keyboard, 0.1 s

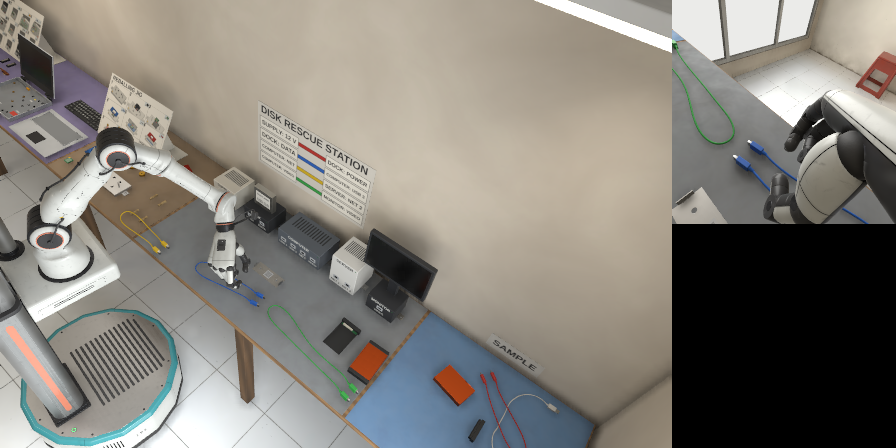R -183 1474 1057, 38 92 -7, -24 3 -97, 21, tips 24 37 154, 24 96 157, 9 62 105, -14 57 94, -31 55 84. Base. Camera 1550, 8 73 68, 99 -11 0

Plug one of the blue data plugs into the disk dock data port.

> f1 s1 x1
